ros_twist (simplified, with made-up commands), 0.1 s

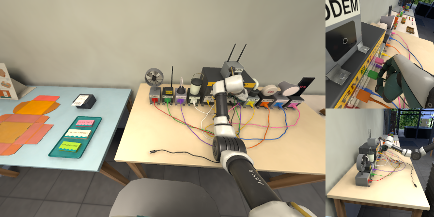R 658 -403 109, 43 3 -90, 5 -100 -1, 0, tips 16 37 105, 19 53 108, 7 45 63, -10 43 56, -22 42 51. Base. Camera 94 2 583, 67 6 -74, 8 -100 -1

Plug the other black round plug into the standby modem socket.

twist: {linear: {x: 0.000, y: 0.000, z: 0.000}, angular: {x: 0.00, y: 0.00, z: 0.00}}
gripper: {position: 0.002}
thumb: {thumb_x: -0.010, thumb_y: -0.030, thumb_z: 0.011}
index: {index_x: -0.010, index_y: 0.051, index_z: 0.010}
middle: {middle_x: 0.000, middle_y: 0.020, middle_z: 0.054}
ring: {ring_x: 0.000, ring_y: 0.000, ring_z: 0.000}
little: {little_x: -0.011, little_y: 0.008, little_z: 0.012}
cmd_vel: {linear: {x: 0.000, y: 0.000}, angular: {z: 0.00}}
